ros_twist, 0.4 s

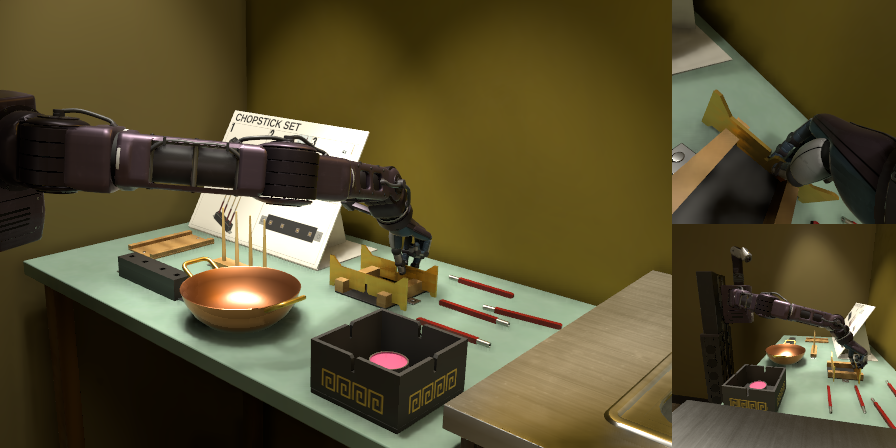R 593 -465 40, 0 0 -100, 97 -24 0, 0, tips 12 34 104, 20 45 106, 2 45 104, -8 33 51, -18 34 46. Base. Camera -622 -954 502, 85 44 -28, 47 -88 2

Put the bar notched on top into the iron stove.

twist: {linear: {x: -0.008, y: -0.003, z: 0.110}, angular: {x: 0.00, y: 0.00, z: 0.00}}
gripper: {position: 0.000}
thumb: {thumb_x: 0.000, thumb_y: 0.000, thumb_z: 0.000}
index: {index_x: 0.000, index_y: 0.000, index_z: 0.000}
middle: {middle_x: -0.001, middle_y: -0.002, middle_z: -0.001}
ring: {ring_x: 0.000, ring_y: 0.000, ring_z: -0.004}
little: {little_x: -0.001, little_y: 0.004, little_z: -0.006}
cmd_vel: {linear: {x: 0.000, y: 0.000}, angular: {z: 0.000}}
